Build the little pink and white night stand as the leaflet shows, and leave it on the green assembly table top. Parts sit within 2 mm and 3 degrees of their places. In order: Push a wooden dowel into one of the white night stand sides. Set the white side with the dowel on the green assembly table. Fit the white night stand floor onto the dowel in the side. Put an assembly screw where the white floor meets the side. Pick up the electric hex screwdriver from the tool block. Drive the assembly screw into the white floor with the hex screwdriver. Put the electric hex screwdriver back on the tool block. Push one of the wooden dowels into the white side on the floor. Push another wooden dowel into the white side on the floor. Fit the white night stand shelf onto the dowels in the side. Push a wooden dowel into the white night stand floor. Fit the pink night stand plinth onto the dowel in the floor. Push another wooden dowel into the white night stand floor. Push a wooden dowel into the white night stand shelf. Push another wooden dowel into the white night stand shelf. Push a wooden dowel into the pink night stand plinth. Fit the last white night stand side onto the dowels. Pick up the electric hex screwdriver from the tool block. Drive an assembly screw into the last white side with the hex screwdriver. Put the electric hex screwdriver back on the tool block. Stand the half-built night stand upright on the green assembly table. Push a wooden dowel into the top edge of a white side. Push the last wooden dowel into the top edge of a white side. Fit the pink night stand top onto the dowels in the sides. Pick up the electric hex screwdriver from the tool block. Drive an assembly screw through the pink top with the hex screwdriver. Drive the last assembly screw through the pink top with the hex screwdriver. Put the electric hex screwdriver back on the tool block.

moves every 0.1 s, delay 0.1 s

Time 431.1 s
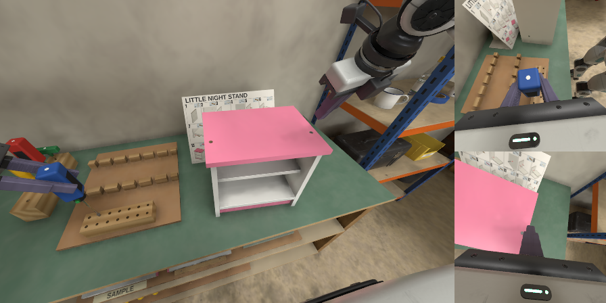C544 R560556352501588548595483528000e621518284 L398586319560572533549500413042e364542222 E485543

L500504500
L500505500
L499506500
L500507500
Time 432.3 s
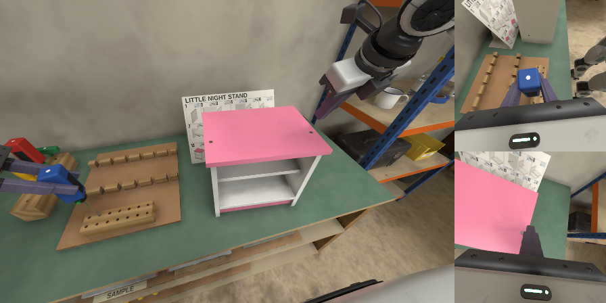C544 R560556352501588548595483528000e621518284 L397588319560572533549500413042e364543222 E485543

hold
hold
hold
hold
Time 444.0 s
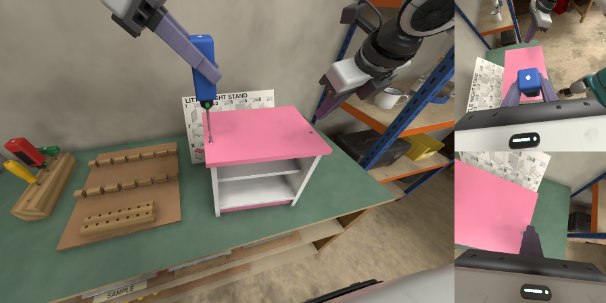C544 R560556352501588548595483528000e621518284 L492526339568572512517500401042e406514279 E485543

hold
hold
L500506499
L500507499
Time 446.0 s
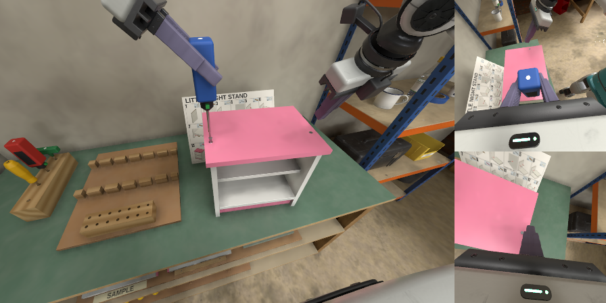C544 R560556352501588548595483528000e621518284 L492526339568572512517500401042e405514279 E485543

L500509499
hold
hold
L501509500
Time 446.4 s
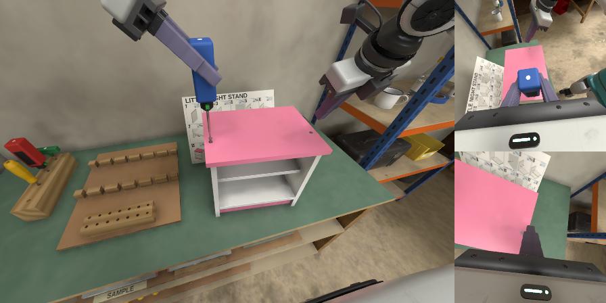C544 R560556352501588548595483528000e621518284 L492527339568572512517500402042e405515279 E485543

hold
hold
L500509499
L500509499
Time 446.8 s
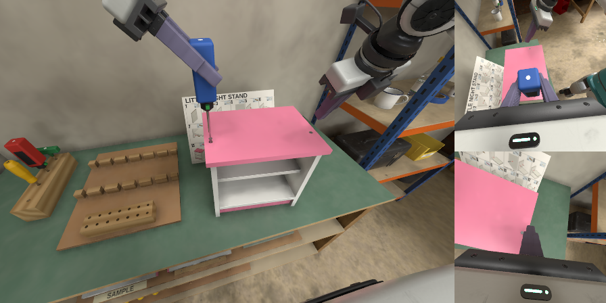C544 R560556352501588548595483528000e621518284 L492527339568572512517500402042e405515279 E485543

hold
hold
L500509499
L500509499
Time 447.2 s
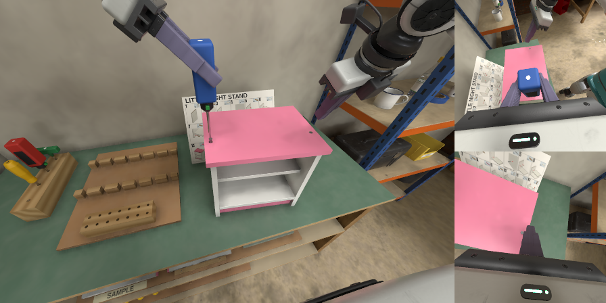C544 R560556352501588548595483528000e621518284 L492527339568572512518500402042e405515279 E485543

hold
hold
L501509499
L501509499
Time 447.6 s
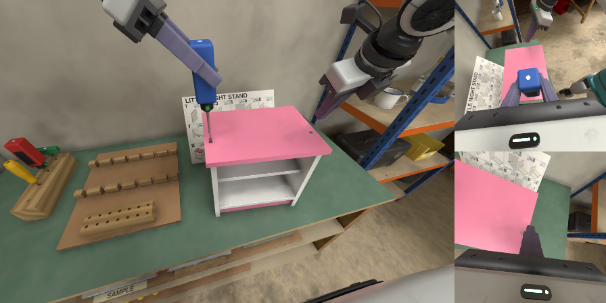C544 R560556352501588548595483528000e621518284 L492527339568572512518500402042e405515279 E485543

hold
L500509499
hold
hold
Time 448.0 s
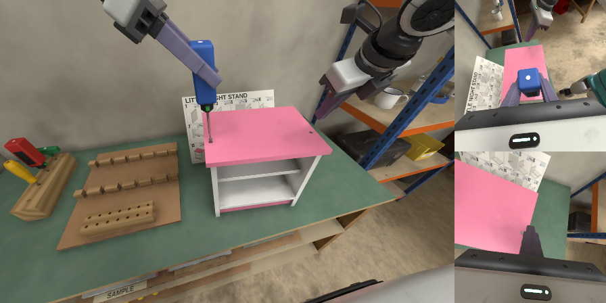C544 R560556352501588548595483528000e621518284 L492528339568572513518500402042e405515279 E485543

hold
hold
hold
hold
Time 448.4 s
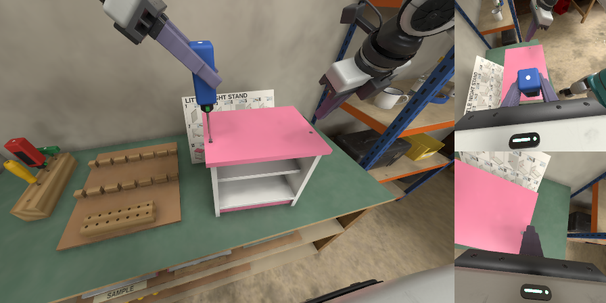C544 R560556352501588548595483528000e621518284 L492528339568572513518500402042e405515279 E485543

hold
L501508499
hold
hold
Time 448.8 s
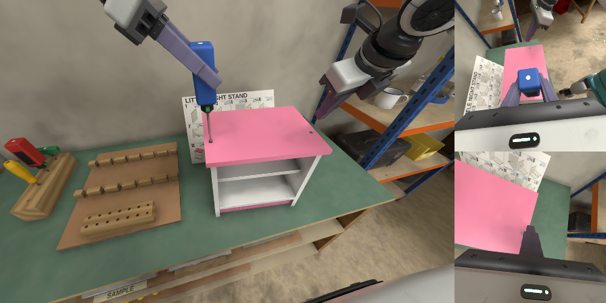C544 R560556352501588548595483528000e621518284 L492528339568572513518500402042e405515279 E485543

hold
hold
L500508499
hold
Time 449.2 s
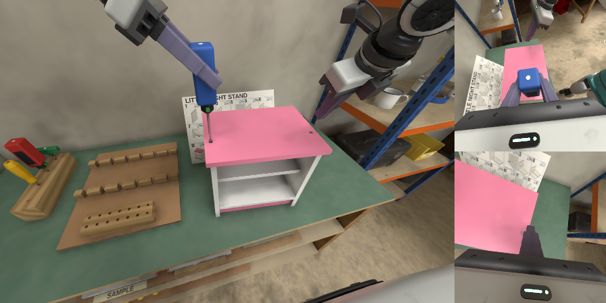C544 R560556352501588548595483528000e621518284 L492528339568572513518500402042e405516279 E485543

hold
hold
hold
hold
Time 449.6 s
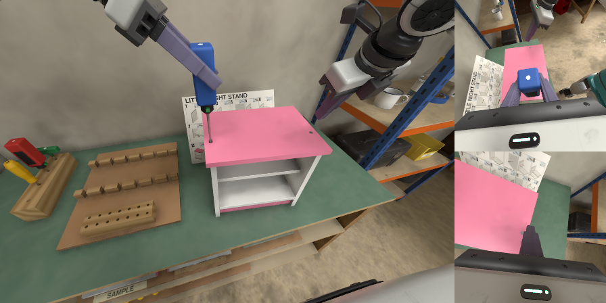C544 R560556352501588548595483528000e621518284 L492528339568572512518500402042e404516279 E485543

hold
L500508498
hold
hold
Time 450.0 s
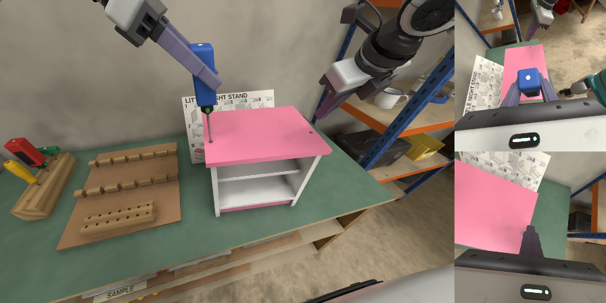C544 R560556352501588548595483528000e621518284 L491529339568572513518500402042e404516279 E485543

hold
L501508499
hold
hold
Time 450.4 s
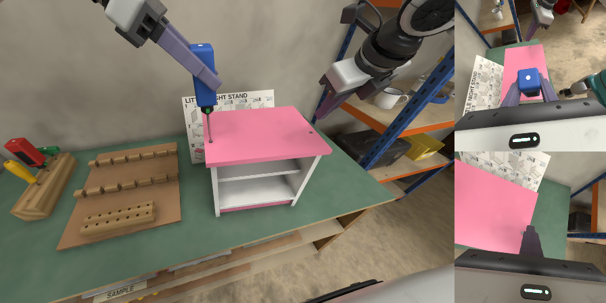C544 R560556352501588548595483528000e621518284 L492529339568572513518500402042e404516279 E485543

hold
hold
L500508499
hold
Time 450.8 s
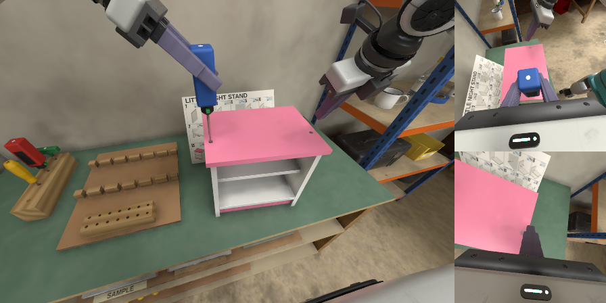C544 R560556352501588548595483528000e621518284 L492529339568572513518500402042e404516279 E485543

hold
hold
hold
L501508498
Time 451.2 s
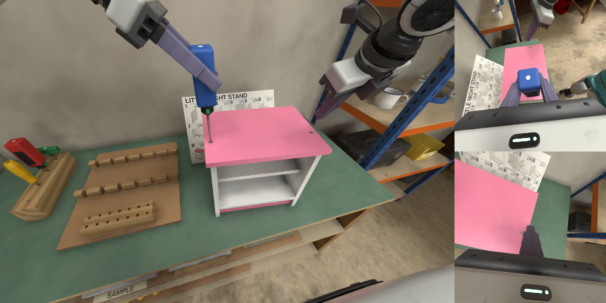C544 R560556352501588548595483528000e621518284 L492529339568572513518500402042e404516279 E485543

hold
hold
L500508499
hold
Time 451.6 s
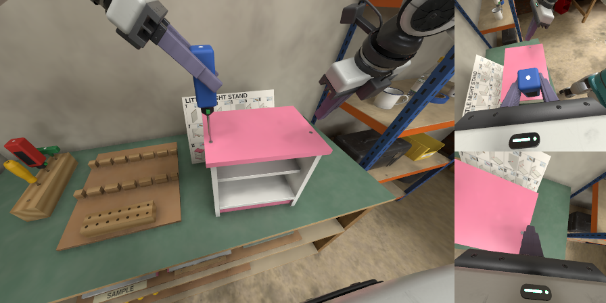C544 R560556352501588548595483528000e621518284 L492529339568572513519500402042e404516279 E485543

hold
hold
L500508499
hold
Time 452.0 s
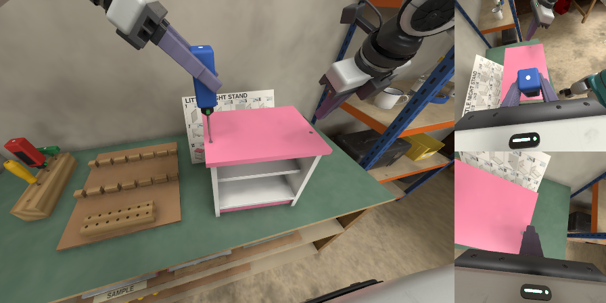C544 R560556352501588548595483528000e621518284 L492530339568572513519500402042e404516279 E485543

hold
L501508498
hold
L500508498
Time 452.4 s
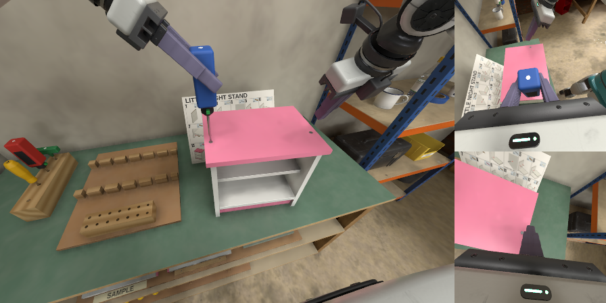C544 R560556352501588548595483528000e621518284 L492530339568572514519500402042e404516279 E485543

hold
L500509499
hold
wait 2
L501510498
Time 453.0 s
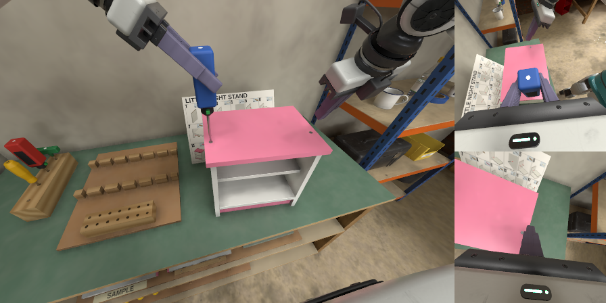C544 R560556352501588548595483528000e621518284 L491530339568572513519500402042e404517279 E485543

hold
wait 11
L500512499
L500513499
hold
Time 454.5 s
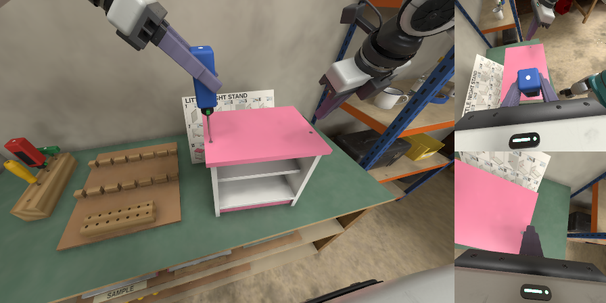C543 R560556352501588548595483528000e621518284 L491530339568572514519500402042e403517279 E485543

hold
hold
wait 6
L500510499500504502500
L500506499500503501500
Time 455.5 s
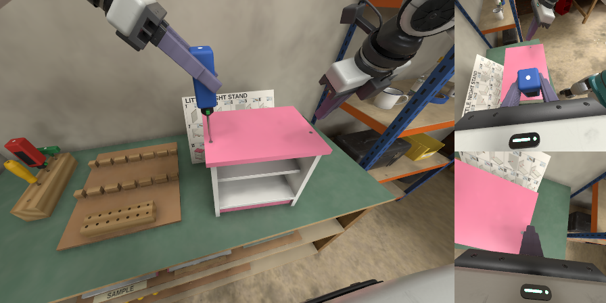C544 R560556352501588548595483528000e621519284 L491530339568572514520500402042e403517279 E485543

L499502500499502501500e501498499
L499498500499501500500e501495499
L499494499
L499489499501501501500
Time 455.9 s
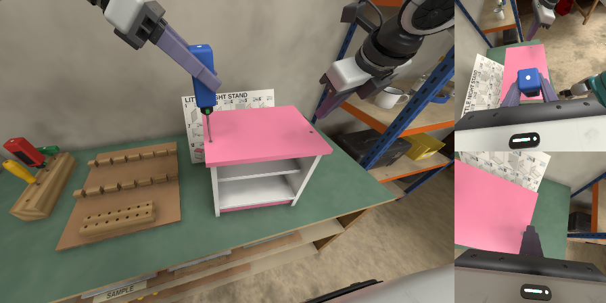C544 R560556352501588548595483528000e621518284 L491529339569571514520499402042e403516278 E485543

L494479498501500501500
L486476499500497501500
L471493500500491500500
L455510501500487500500
